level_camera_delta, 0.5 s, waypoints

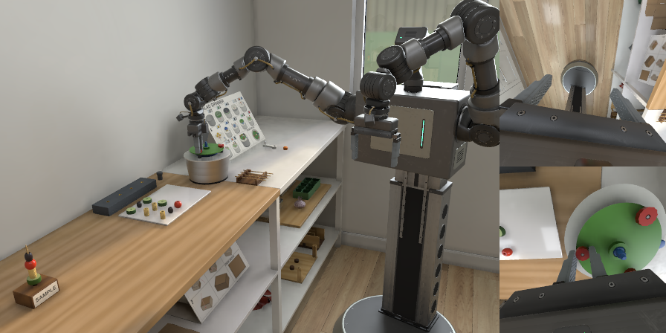R -241 590 1842, 0 100 0, 25 0 97, 24. L 338 443 1232, 0 100 0, -77 0 64, 110. Base. Camera 743, -1 34 94, 100 4 0

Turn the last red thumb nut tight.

R499502500500499500511 L499500500 B500500500
